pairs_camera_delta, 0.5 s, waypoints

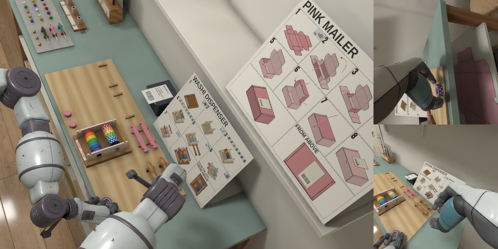R -84 186 1233, -39 39 84, 63 -56 55, 26, tips 21 35 153, 30 81 155, 6 81 155. L -287 278 1456, 12 -18 98, -94 -33 6, 29, tips 22 -24 153, 22 -92 155, 9 -54 92. Base. Camera 1388, 16 -60 -79

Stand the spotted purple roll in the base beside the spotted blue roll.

R: position x=+0 y=-1 z=+0 rotation rx=+0.0 ry=+0.0 rz=-0.2 grip=+1 thumb thumb_x=+0 thumb_y=+0 thumb_z=+0 index index_x=+0 index_y=+0 index_z=+0 middle middle_x=+0 middle_y=+0 middle_z=+0 | L: position x=-1 y=+4 z=+5 rotation rx=-0.3 ry=+0.4 rz=-0.3 grip=-6 thumb thumb_x=+0 thumb_y=-5 thumb_z=+0 index index_x=+1 index_y=+5 index_z=+0 middle middle_x=+0 middle_y=-1 middle_z=-1 | base forward=+0 left=+1 turn_left=+0.0
